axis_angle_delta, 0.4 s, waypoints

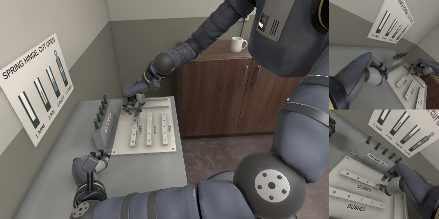R 522 -69 59, 9 -1 -100, 98 -15 9, 3, tips 15 34 125, 16 60 125, 7 43 74, -10 41 66, -22 39 59. L 593 140 69, -37 -86 -34, -92 40 0, 0, tips 13 -39 123, 21 -48 125, 4 -49 125, -12 -51 122, -28 -53 110. Base. Camera 436 547 499, -4 -81 -58, -100 7 -3

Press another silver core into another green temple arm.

right position: 0.0 0.0 -0.4; rotation: 0.25 0.97 0.05 0.1; gripper: 0.3; thumb: 0.0 0.0 0.0; index: 0.0 0.0 0.0; middle: 0.0 0.0 0.0; little: 0.0 0.0 0.0
left position: 0.0 0.0 0.0; thumb: 0.1 -0.3 -0.1; index: 0.0 -0.2 0.0; middle: 0.0 0.0 -0.1; ring: 0.0 0.0 0.0; little: 0.0 0.0 0.0
base: 0.0 0.0 0.0
